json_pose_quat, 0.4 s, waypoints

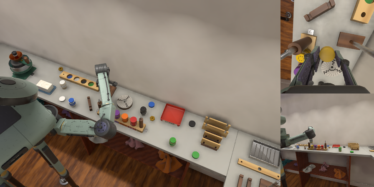R 611 -58 109, 0 1 -100, 87 49 1, 41. Base. Camera 13 -867 1405, 46 39 -80, 64 -77 -1
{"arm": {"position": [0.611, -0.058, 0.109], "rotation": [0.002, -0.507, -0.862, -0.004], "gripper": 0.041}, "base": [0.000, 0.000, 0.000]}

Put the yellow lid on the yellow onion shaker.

{"arm": {"position": [0.566, -0.121, 0.109], "rotation": [0.003, -0.510, -0.860, 0.001], "gripper": 0.036}}
